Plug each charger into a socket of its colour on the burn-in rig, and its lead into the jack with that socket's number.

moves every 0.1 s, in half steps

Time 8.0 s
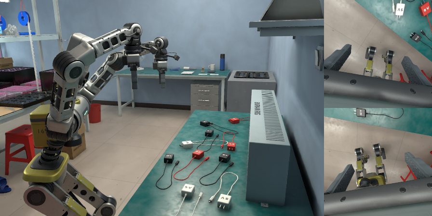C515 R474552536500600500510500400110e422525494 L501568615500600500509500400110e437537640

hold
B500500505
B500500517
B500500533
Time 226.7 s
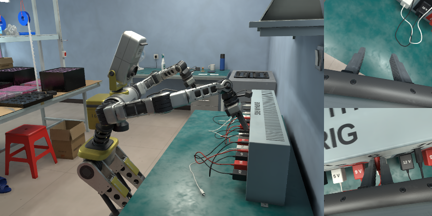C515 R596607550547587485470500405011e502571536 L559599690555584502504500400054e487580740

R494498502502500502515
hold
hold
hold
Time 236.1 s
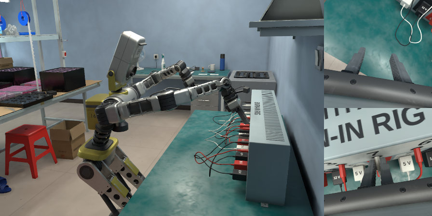C515 R602606570552583483470499405011e507573554 L558599690555584502504500400054e486580740

R508500496
R496500502
R494500502e491490474
R494500504
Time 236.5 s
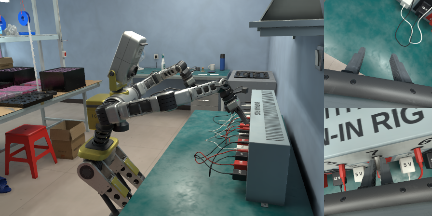C515 R602607570556581483470500404011e507572549 L559599690555584502504500400054e487580740

R494498504500500500500
hold
hold
R494498504500500502515
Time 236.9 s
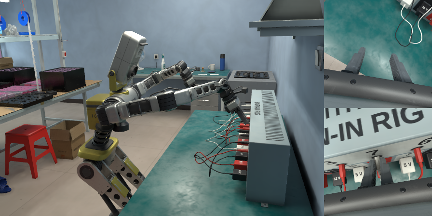C515 R602607570556581482470500404011e506572549 L559599690555584502504500400054e486580740

hold
hold
hold
R498498498
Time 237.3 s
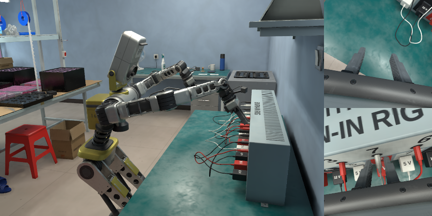C515 R601606570556581482470500404026e506572549 L559599690555584502504500400054e486580740

R484482499
R464464501
R442454488
R425454471
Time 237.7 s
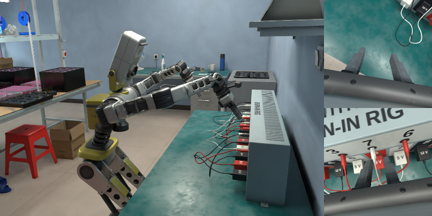C515 R594600569556581482470500404026e503567541 L559599690555584502504500400054e486580740

R416464455502502502500e449470414
R412478443502504504500
R412490433
R415498429502502504500
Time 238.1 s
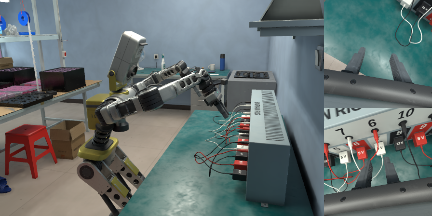C515 R573594556555582482469500405026e491563522 L559599690555584502504500400054e486580740

R415504427502504504500
R417506425500504504500
R419508423500504504500e422514433
R421510423e418518439
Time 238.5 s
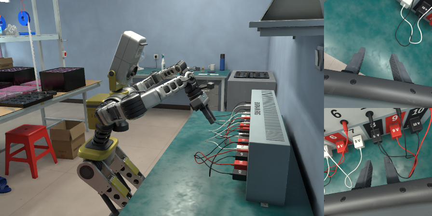C515 R555595540553583481466500406026e475566506 L559599690555584502504500400054e486580740

R421512423502502504500e416526445
R423514423502502504500e414532451
R429512427
R434512433500502502500
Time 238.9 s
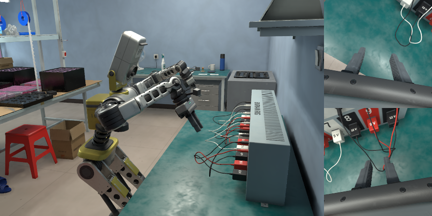C515 R539598523551584481465500406026e456573495 L559599690555584502504500400054e486580740

R444510444
R458508458
R477504477
hold
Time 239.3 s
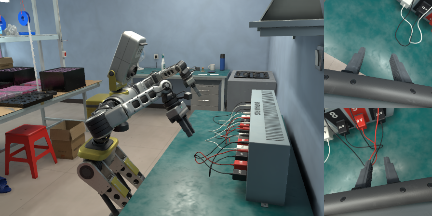C515 R531599516551584481465500406026e445579492 L559599690555584502504500400054e486580740

hold
hold
hold
hold
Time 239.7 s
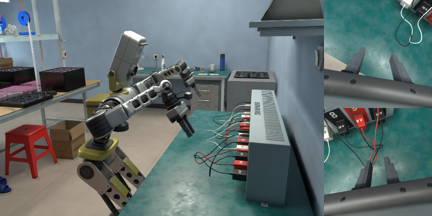C515 R531599516551584481465500406026e445579492 L559599690555584502504500400054e486580740

hold
hold
hold
hold
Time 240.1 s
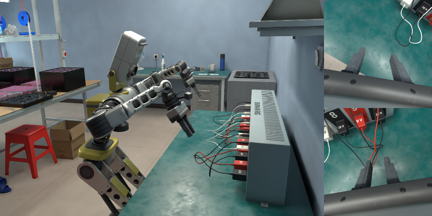C515 R531599516551584481465500406026e445579492 L559599690555584502504500400054e486580740

done
